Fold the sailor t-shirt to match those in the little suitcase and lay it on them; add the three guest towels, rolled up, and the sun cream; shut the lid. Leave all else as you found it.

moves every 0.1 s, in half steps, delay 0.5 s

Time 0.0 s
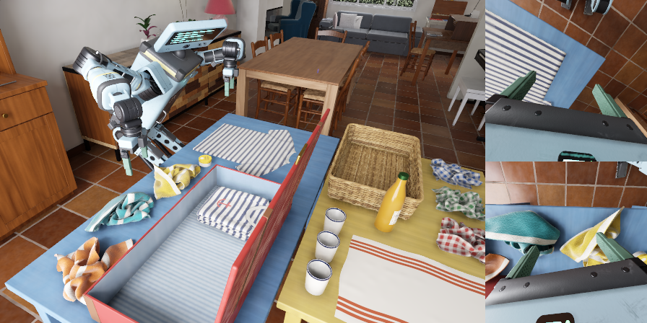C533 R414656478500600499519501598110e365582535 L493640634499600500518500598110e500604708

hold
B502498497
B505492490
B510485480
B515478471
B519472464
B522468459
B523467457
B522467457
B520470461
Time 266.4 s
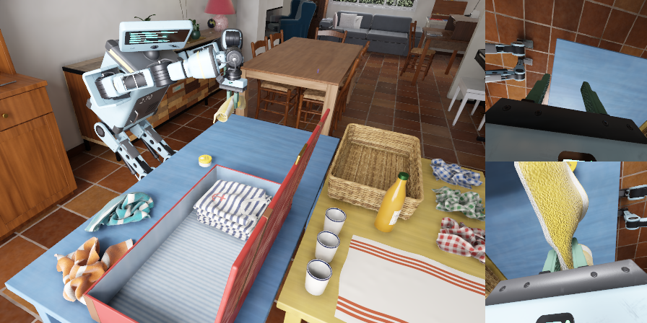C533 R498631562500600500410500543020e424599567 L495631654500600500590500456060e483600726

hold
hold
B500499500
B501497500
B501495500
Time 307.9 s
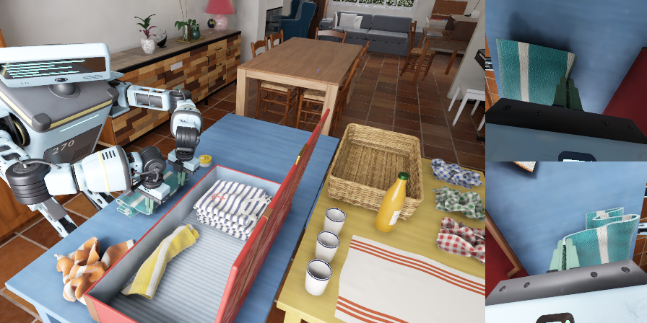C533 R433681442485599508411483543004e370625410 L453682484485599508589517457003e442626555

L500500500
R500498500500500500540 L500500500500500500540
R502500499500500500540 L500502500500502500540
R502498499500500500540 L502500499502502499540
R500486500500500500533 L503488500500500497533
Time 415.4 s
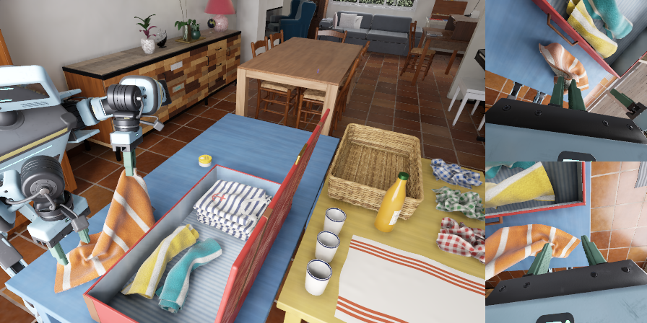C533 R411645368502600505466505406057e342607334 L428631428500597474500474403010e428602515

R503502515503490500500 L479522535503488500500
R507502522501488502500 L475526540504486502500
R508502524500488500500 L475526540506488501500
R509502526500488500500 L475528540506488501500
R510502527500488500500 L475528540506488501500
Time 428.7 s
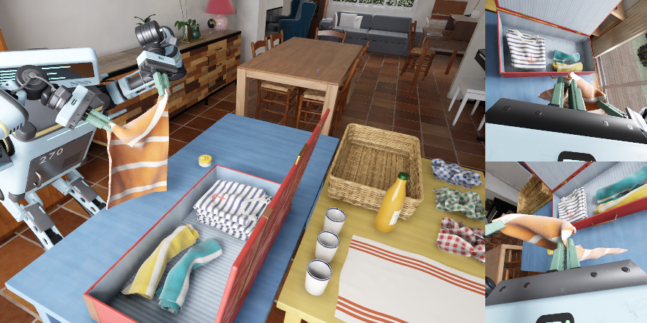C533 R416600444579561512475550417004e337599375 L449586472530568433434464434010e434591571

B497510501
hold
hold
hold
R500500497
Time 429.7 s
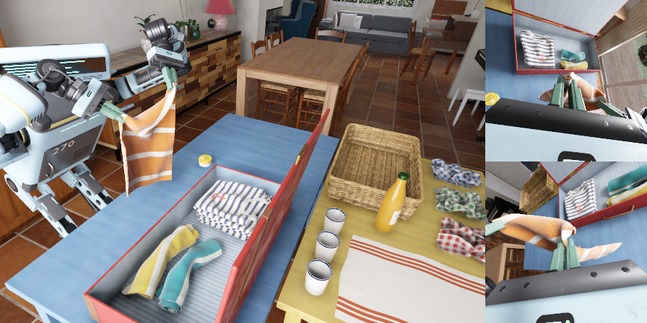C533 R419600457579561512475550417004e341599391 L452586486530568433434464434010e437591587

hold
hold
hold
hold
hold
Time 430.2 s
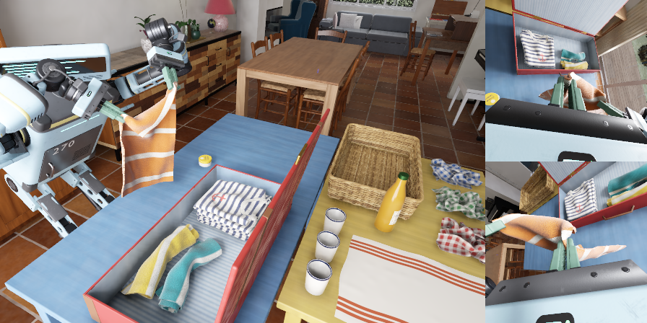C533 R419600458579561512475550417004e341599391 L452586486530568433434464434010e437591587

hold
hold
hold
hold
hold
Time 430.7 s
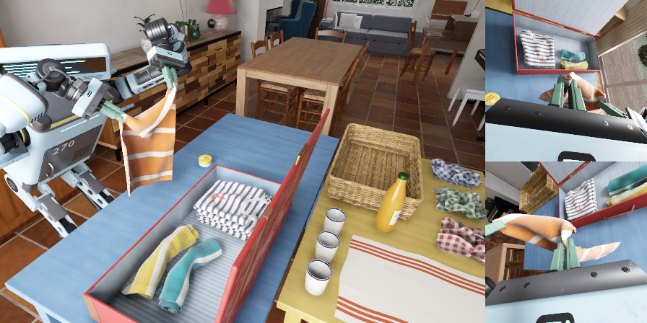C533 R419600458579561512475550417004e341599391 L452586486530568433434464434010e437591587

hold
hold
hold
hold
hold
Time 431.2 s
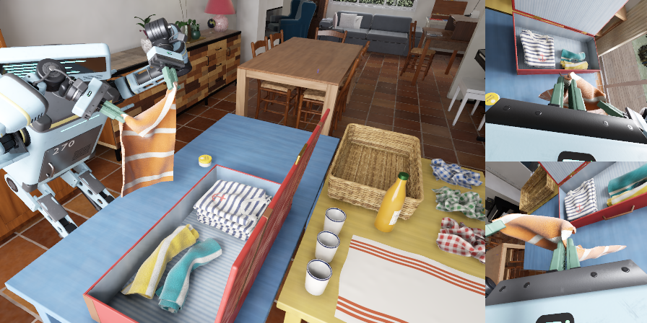C533 R419600458579561512475550417004e341599391 L452586486530568433434464434010e437591587

hold
hold
hold
R481508511513494501500 L470500517495506514500
R464514522525490504500 L440502534492512526500
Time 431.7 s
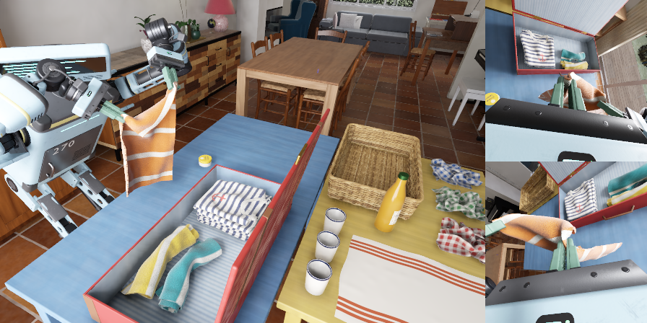C533 R419600458579561512475550417004e341599391 L452586486530568433434464434010e437591587

R457516526528488504500 L431502541490514530500
R457516529528486504500 L431502541489514533500e500526544
R458516528530486503500 L431502541489514533500e497524547
R459514525530486503500 L429500542489514533500e496526545
R457514526528486504500 L429500542489516533500
R460516524526488506500 L437504539490514530500
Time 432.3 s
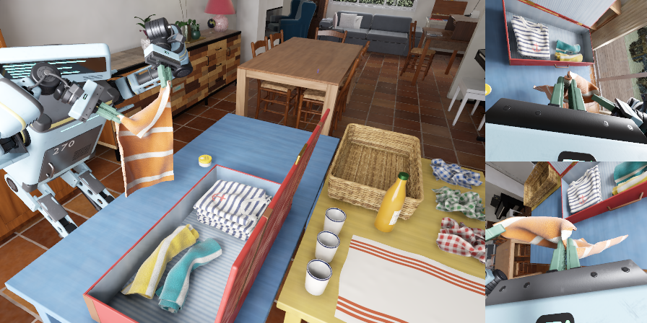C533 R414602461577560523478558422004e339602389 L444586491519568429436454439010e438594590

R482526513515494507500 L474520519497506517500
R507536500499500508500 L512536496507500502500
R520542493491502509500 L533546484512498496500
R520542493489504508500e514498505 L537548483514496495500e505502489
R521542492489506508500 L538552484514492492500
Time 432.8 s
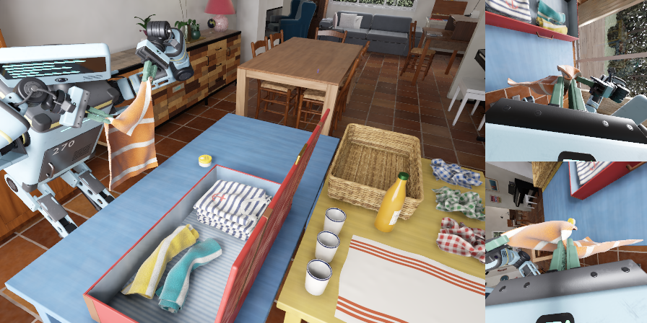C533 R402607468570553549484577439004e329613383 L424586502488559420447428455010e437603605

R521544492484508509500 L540556483515492489500
R523548491484508509500 L543562481516492488500
R523548488484508509500 L546564479515492487500
R523548488483508510500 L545562480515492487500
R523546491483508510500 L543562481516492488500e506500481
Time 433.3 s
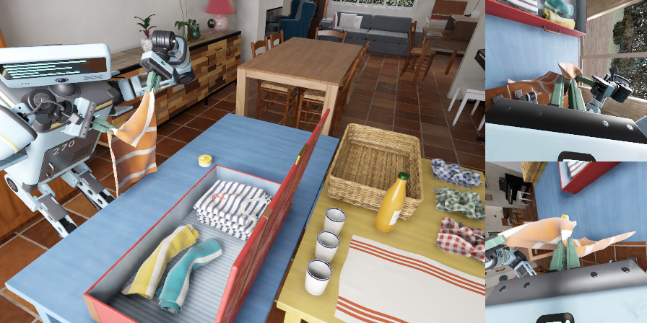C533 R405617468567560545478573435004e331615383 L429597500490566426447433448010e438605603

R523546491483508510500 L543560481515492489500
R525546490483508510500 L543560481513492488500
R529544486484508509500 L545564480513492488500
R534542485486508508500 L548562477513492488500
R535540484485508506500 L548560477513492488500
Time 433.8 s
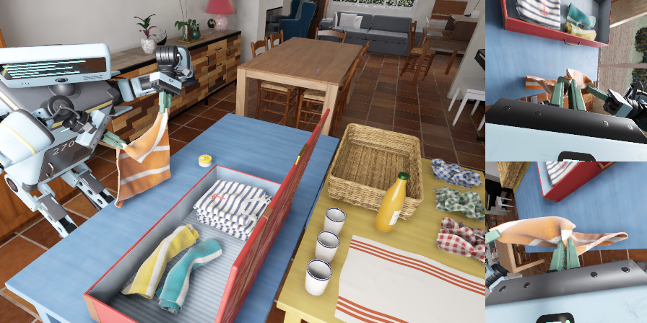C533 R412631465563572529466559426004e340615386 L442616494504578437445449434010e440607597

R537540483485508506500 L549560479513492488500
R538538484485508506500e531496519 L549562479512492489500e508508470
R534536485486508508500 L545556480512492489500
R520520490491504504500 L528532487507494492500
hold
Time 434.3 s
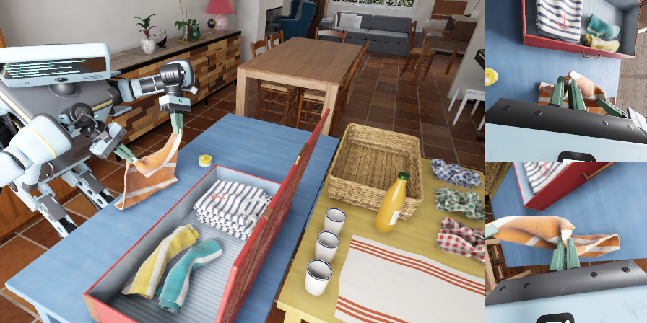C533 R419642462559580515458546422004e347616389 L454631489516584448445463425010e442610591

L500500500
R498500501 L498500501
hold
hold
hold
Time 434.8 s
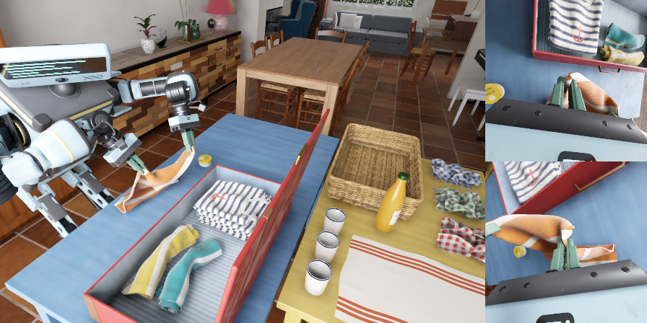C533 R427650458555583503451535420004e354616394 L464644485526587457447476419010e444612583

hold
hold
hold
hold
hold
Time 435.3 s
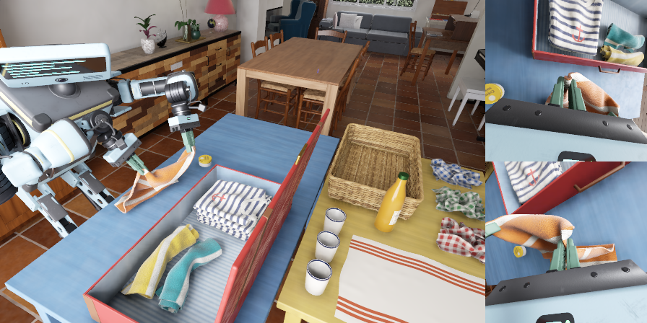C533 R427650458555583503451535420004e354617394 L464644485526586457447475419010e444612583

hold
R500500500498500501500
hold
hold
hold
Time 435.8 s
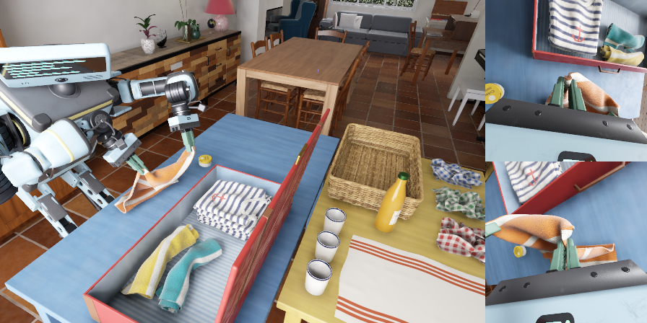C533 R427650458555583503451535420004e354617394 L464644485526586457447475419010e444612583

hold
hold
R508508497499502498500 L506508498499500498500
R515516494498502497500 L512516496499500496500
R519520491496500498500 L515520497499500496500
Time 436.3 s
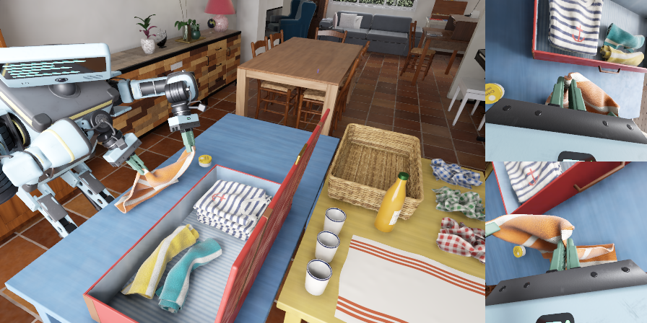C533 R427650458555584503451535420004e354616394 L464644485526586457447475419010e444612583

R519520491496500498500 L514518495499500496500
R519518491498500497500 L514518495498500497500
R519518491498500497500 L514518495496500495500
R519520491498502497500 L515518497498498494500
R517520493496502498500 L514518495
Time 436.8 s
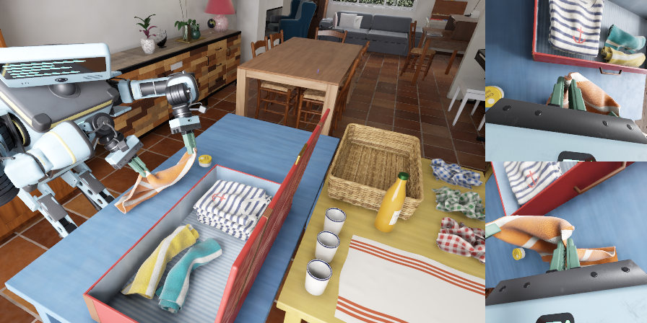C533 R430653457556583501451534420004e355618394 L466647484528586457446476419010e444614583

R512520493495500496500 L509520496499500496500
R509522496 L506522498
R506524495499500498500 L503522500499498498500
R508524497499502498500 L504522499499498498500
R508524497496502498500 L504522499499500496500
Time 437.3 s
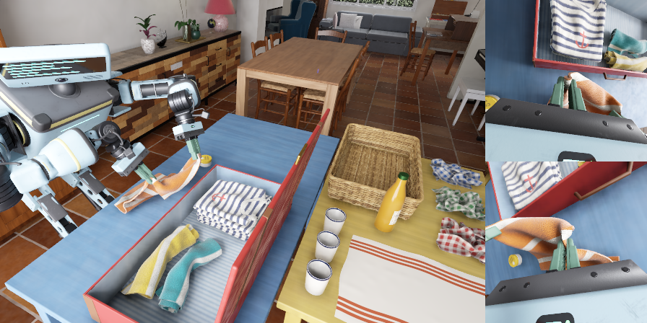C533 R434658455558581499452534419004e356621395 L469651483531584456446477419010e444616583

R506524498 L504522502
R496522508498500501500 L499524508502498499500
R486520518501502504500 L493526515504498502500
R480518524499502506500 L489526518e498500511
R482516523499500506500 L489524518502498503500e498500511
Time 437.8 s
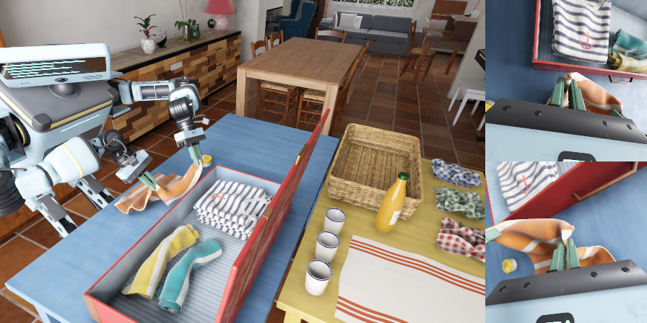C533 R437664454560580497452533419004e356624395 L471657483534583455446478419010e445620583

R489510515 L493514510
L498508504501500502500
hold
hold
hold
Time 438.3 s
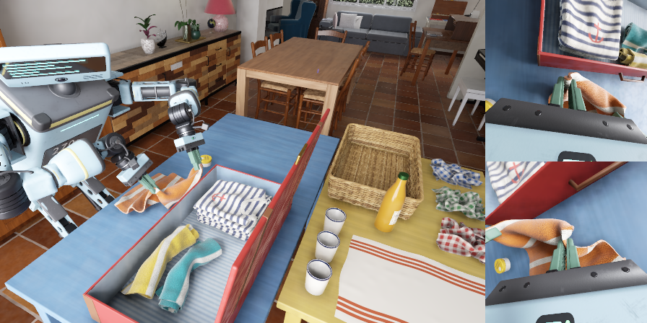C533 R434670458558581496451531419004e359627397 L469664486534584458447480418010e444622586

hold
R498500501 L498500501
R491504509501502504500 L493506508502500503500
R484508519500502507500 L487514517505498504500
R480510524500502507500 L484518522505498504500
R479512525500502507500 L483518520505498504500
R479512525500502507500 L483518520506498505500
R480510524500502510500 L483518520506498505500
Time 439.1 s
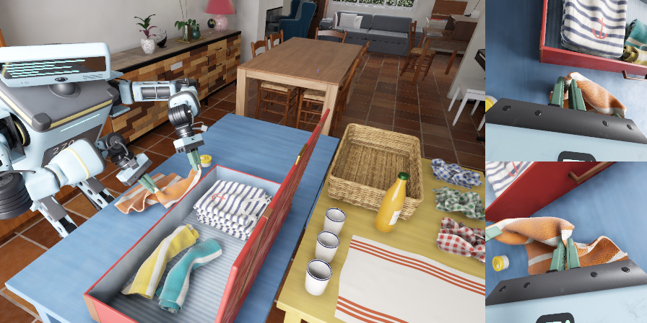C533 R433671459557582496450531419004e359627398 L468666487533585459447480417010e444622587

R479510525501502512500 L482518523508498507500
R477512527502502513500e517496517 L480520524509498509500
R476512528502502513500e517496517 L478520524509498509500
R476512525501502514500e519500519 L478520524509500509500
R474512526501502514500e516502515 L479520525510500510500
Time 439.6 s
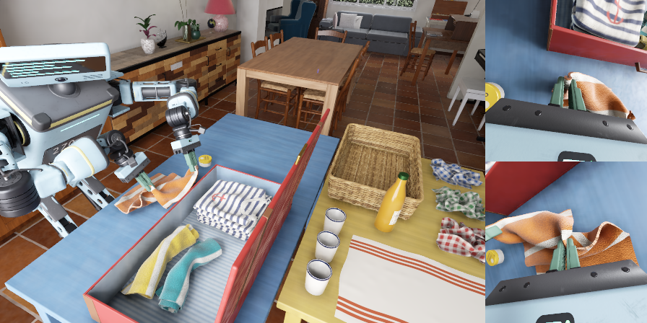C533 R428673465551586496447528420004e362628400 L464670493531588463449483416010e444623589

R477510527502502513500 L480518524509498509500
R486506515501502509500 L488512514506498505500
R496502505
R500500500
hold
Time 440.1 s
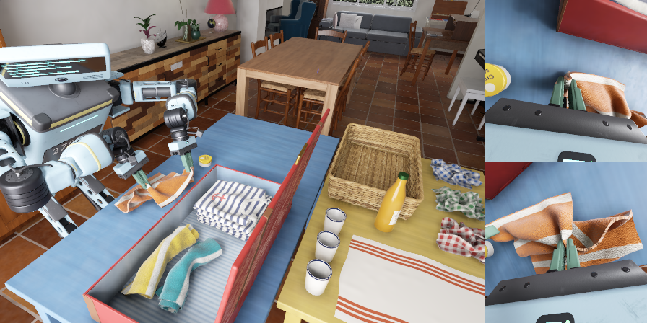C533 R421677473539592497442522422004e368628405 L458676500523593472452486414010e444625592

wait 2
R500500500500500500540
R500500500500500500540
R500500500500500500540
R500500500500500500529
hold
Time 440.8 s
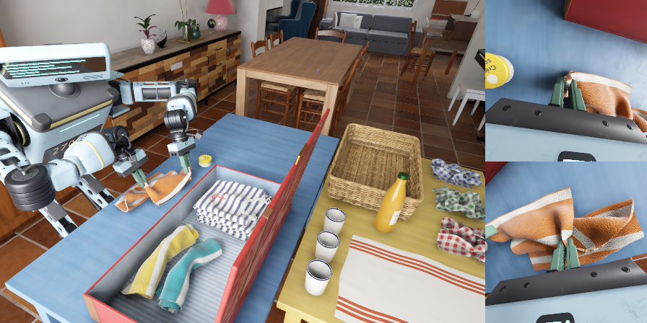C533 R419678476536593497441520422004e369628407 L456678502521594475453487413010e443625592

hold
hold
R499498498
R499484496501496504500
R503460490501490512500
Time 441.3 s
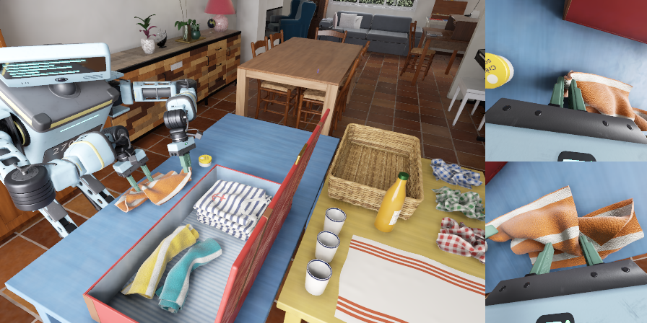C533 R419678476536593497441521422058e369628407 L456678501521594475453487413010e443625592

R511454482501486519500
R527466473501484522500
R538478467499484523500 L500500500
R541482465498484521500
R542488467500484520500
R543506471502484516500
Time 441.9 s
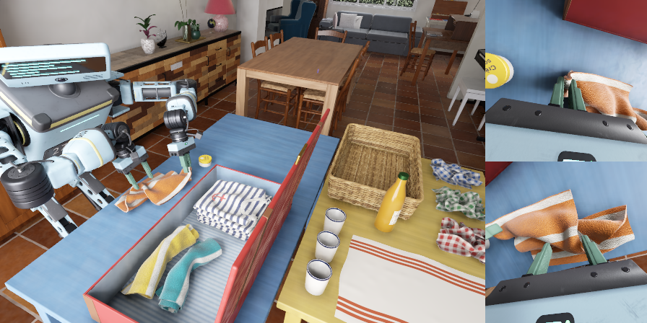C533 R420672474531595499444518419059e368626406 L456678501521594475453487413010e443625592

R545520470502486513500
R545524470502488513500
R533518478501490509500
R516510491
R503502498500498500500
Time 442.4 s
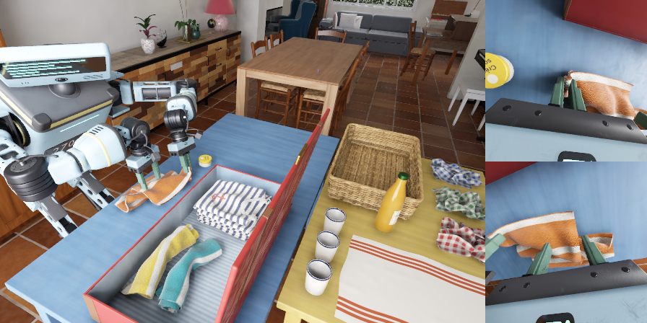C533 R431668464509600503455507411059e371623410 L456678502521594475453487413010e443625592

hold
hold
R496520508500516500500
R492542513500528500500e499514498
R494548509500520500500
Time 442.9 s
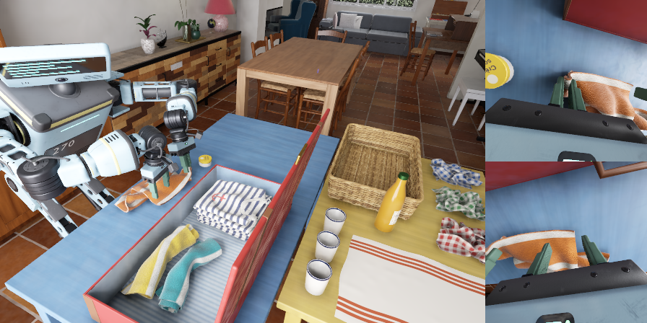C533 R438672460502600505462505408059e374625414 L456678501521594475453487413010e443625592

R498540501
R500532500
R500526500
R500516500
hold
hold
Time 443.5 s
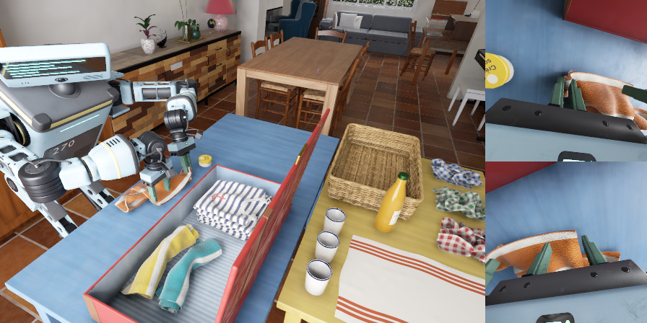C533 R437678462503600505450505414059e374628413 L456678502521594475453487413010e443625592

hold
R500500500
R500502500
R500506500
R500508500
R500508500
R500508500
hold
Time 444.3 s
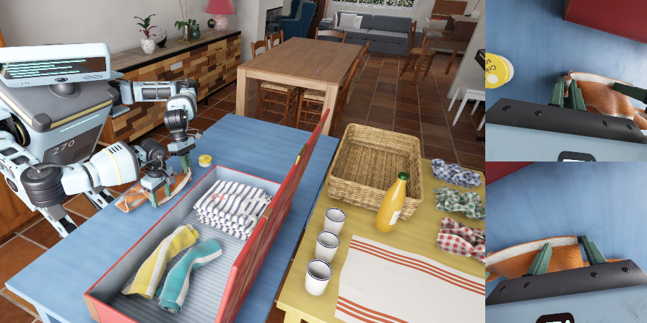C533 R437684462503600505450505414059e374631413 L456678501521594475453487413010e444625592

hold
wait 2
R500508500500500500460
R501508502500500500460
R504508505500500500460
R504506509498500501490
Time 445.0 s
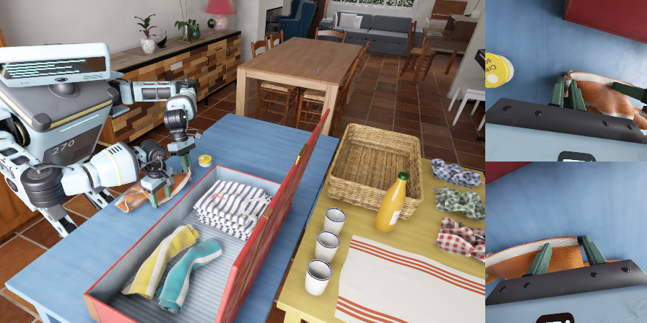C533 R437685462503600505450505414059e374631413 L456678502521594475453487413010e443625592

R503508508498500501490
R505508511498500501490
R505508511498500501490
R505508511498500501490
R507508512498500501490
R507506512498500501492
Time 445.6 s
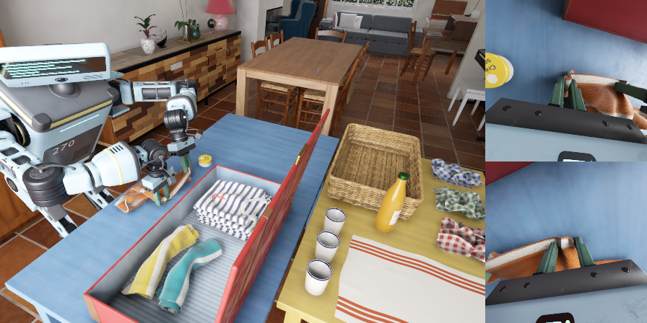C533 R438685463504600505450506414029e375631415 L456678501521594475453487413010e444625592

R504506509501500502493
R502508506501500502493
hold
hold
R501506502
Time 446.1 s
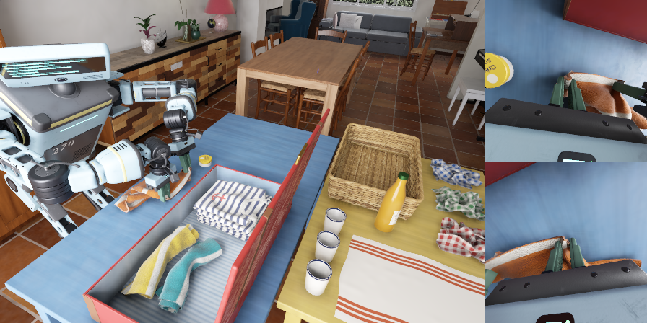C533 R440685466503600504450505414013e377631418 L456678501521594475453487413010e443625592

R501506502500500500490
hold
hold
R497486500506490495500 L502498499505506516500
R497466500514480492500 L502494499509512533500
R498456497517476490500 L502490496510514537500
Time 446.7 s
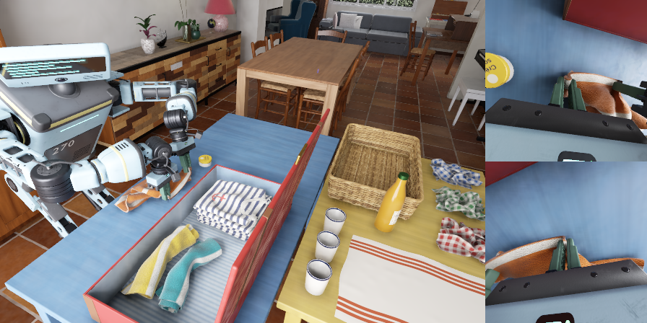C533 R440685467503600505450505414005e377631419 L456678502521594475453487413010e443625592

R498454497519478489500 L499486496507514537500
R495452494525490487500 L495472494494506529500
R493452490531502488500 L493458490478496521500e497500522
R491452487533508488500 L492454489470492520500e495502534
R491452487535508487500 L492452489470492520500
